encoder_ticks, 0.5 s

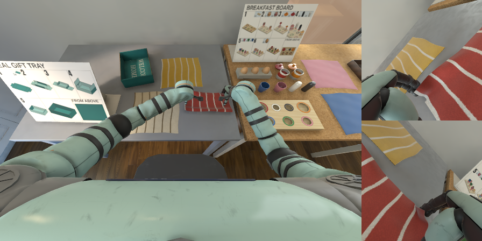R joints 20 27 -16 98 37 -83 52, 515 -252 828, 1 0 -100, 100 -6 1, 70, tips 12 -2 105, 17 80 107, 4 80 105. L joints 47 8 -51 76 32 -89 87, 520 -32 829, 2 0 -100, -100 4 -2, 70, tips 13 2 104, 18 -80 105, 3 -80 105. Torso joints 296. Base. Head 0 60. Camera 95 -1 1403, 43 0 -90, 0 -100 0
2275,2351,1868,3161,2471,1101,2643,70,12,-2,105,17,80,107,4,80,105,2584,2135,1464,2916,2407,1035,3037,70,13,2,104,18,-80,105,3,-80,105,296,0,0,2048,2048,2734

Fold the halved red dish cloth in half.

2296,2357,1879,3173,2455,1114,2641,62,12,2,105,17,76,106,4,75,105,2607,2190,1458,2961,2419,1075,2997,59,13,-3,104,18,-75,105,3,-75,105,296,0,0,2048,2048,2734
